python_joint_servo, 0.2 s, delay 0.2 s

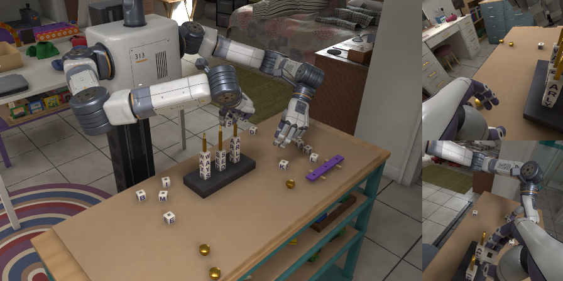R joints 91 23 -78 74 127 -84 -28, 511 -4 1035, -41 0 -91, 1 100 0, 19, tips 15 29 124, 24 63 125, 6 62 125, -10 42 56, -22 42 51. L joints 61 47 -53 89 99 -71 -6, 567 168 924, -29 -29 -91, -70 72 -1, 36, tips 15 -21 124, 24 -72 125, 6 -72 126, -10 -40 66, -22 -39 60. Torso joints 629. Base. Camera 1189 -668 1564, -63 56 -53, 67 74 -1
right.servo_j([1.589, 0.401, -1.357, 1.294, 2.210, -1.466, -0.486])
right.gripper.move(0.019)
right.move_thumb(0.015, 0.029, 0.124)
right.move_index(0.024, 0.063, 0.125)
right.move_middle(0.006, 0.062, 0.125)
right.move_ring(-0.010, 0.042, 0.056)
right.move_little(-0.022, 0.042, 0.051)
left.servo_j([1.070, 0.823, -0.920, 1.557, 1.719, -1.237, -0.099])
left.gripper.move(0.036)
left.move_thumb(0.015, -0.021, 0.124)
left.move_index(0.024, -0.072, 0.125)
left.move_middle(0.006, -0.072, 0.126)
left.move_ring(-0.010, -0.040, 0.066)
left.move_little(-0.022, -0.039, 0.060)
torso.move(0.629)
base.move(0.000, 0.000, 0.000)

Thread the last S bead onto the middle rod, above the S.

right.servo_j([1.590, 0.392, -1.355, 1.288, 2.210, -1.472, -0.489])
right.gripper.move(0.004)
right.move_thumb(0.018, 0.050, 0.117)
right.move_index(0.023, 0.052, 0.122)
right.move_middle(0.005, 0.052, 0.121)
right.move_ring(-0.011, 0.042, 0.056)
left.servo_j([1.005, 0.942, -0.906, 1.640, 1.586, -1.082, 0.158])
